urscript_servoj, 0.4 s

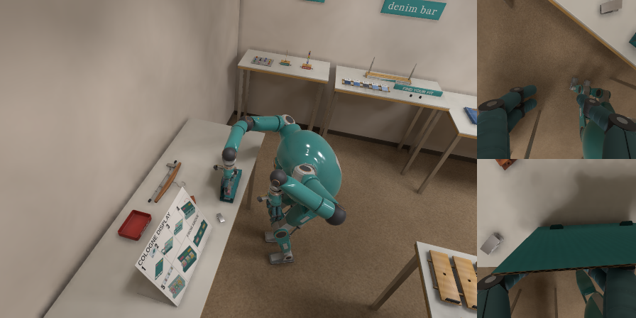R joints 141 11 -86 55 -66 93 0, 474 167 104, -1 -5 -100, -29 -96 5, 60, tips 0 -39 145, 12 39 147, -12 38 147. L joints 125 128 -66 122 -59 112 -52, 288 435 195, 0 0 -100, 17 -99 0, 61, tips 0 40 146, 12 -38 147, -12 -38 147. Torso joints 375. Base. Camera 581 1285 1307, -10 -74 -67, -99 9 6
servoj([2.4542, 0.1957, -1.4996, 0.9669, -1.1510, 1.6169, 0.0002]) # right
rq_move(133) # right
set_thumb([0.000, -0.039, 0.145]) # right
set_index([0.012, 0.039, 0.147]) # right
set_middle([-0.012, 0.038, 0.147]) # right
servoj([2.1901, 2.2411, -1.1588, 2.1289, -1.0262, 1.9618, -0.9027]) # left
rq_move(131) # left
set_thumb([0.000, 0.040, 0.146]) # left
set_index([0.012, -0.038, 0.147]) # left
set_middle([-0.012, -0.038, 0.147]) # left
set_torso([0.375])
set_base([0.000, 0.000, 0.0000])

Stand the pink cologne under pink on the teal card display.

servoj([2.4867, 0.2120, -1.4727, 0.9730, -1.1332, 1.6378, 0.0093]) # right
rq_move(131) # right
rq_move(130) # left
set_index([0.012, -0.039, 0.147]) # left
set_middle([-0.012, -0.039, 0.147]) # left
